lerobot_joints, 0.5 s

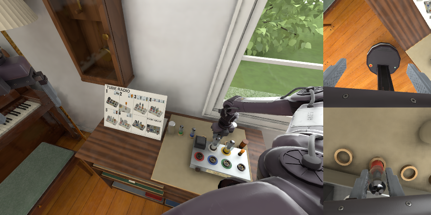R joints 65 76 -109 73 -47 6 115, 359 -561 68, 0 0 -100, -42 -91 0, 30. L joints 149 18 -132 91 -74 55 149, 493 136 549, 0 0 -100, 0 -100 0, 110. Torso joints 868. Base. Head -29 46. Camera 127 -42 800, 61 -33 -72, -48 -88 0
{"right_j1.pos": 65.0, "right_j2.pos": 76.4, "right_j3.pos": -108.5, "right_j4.pos": 73.2, "right_j5.pos": -47.1, "right_j6.pos": 5.8, "right_j7.pos": 114.8, "right_grip.pos": 28, "left_j1.pos": 149.2, "left_j2.pos": 17.9, "left_j3.pos": -132.1, "left_j4.pos": 90.5, "left_j5.pos": -74.4, "left_j6.pos": 54.6, "left_j7.pos": 148.7, "left_grip.pos": 100, "t1.pos": 868.0, "forward.pos": 0.0, "left.pos": 0.0, "turn_left.pos": 0.0, "pan.pos": -28.7, "tilt.pos": 45.8}

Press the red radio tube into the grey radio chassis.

{"right_j1.pos": 73.6, "right_j2.pos": 86.5, "right_j3.pos": -101.4, "right_j4.pos": 84.0, "right_j5.pos": -62.4, "right_j6.pos": 1.8, "right_j7.pos": 112.8, "right_grip.pos": 15, "left_j1.pos": 149.2, "left_j2.pos": 18.0, "left_j3.pos": -132.1, "left_j4.pos": 90.5, "left_j5.pos": -74.4, "left_j6.pos": 54.6, "left_j7.pos": 148.6, "left_grip.pos": 100, "t1.pos": 868.0, "forward.pos": 0.0, "left.pos": 0.1, "turn_left.pos": 0.0, "pan.pos": -28.6, "tilt.pos": 45.8}
